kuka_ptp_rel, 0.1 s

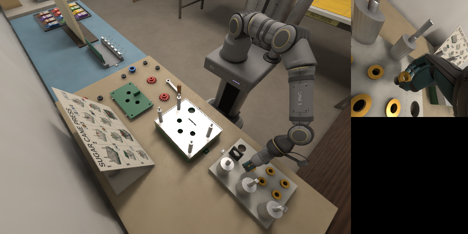R joints -65 68 -18 60 -26 52 100, 455 401 66, 0 0 -100, 91 -42 0, 26, tips 13 17 105, 18 57 105, 3 56 106. Torso joints 576. Base. Camera 805 325 718, -38 -40 -83, -72 70 -1

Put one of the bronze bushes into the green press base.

PTP_REL {A1 0.34, A2 -3.99, A3 -0.74, A4 4.18, A5 -0.15, A6 -0.50, A7 -0.63}
GRIP(10.6)
SET_thumb({thumb_x 0.1, thumb_y 2.1, thumb_z -0.7})
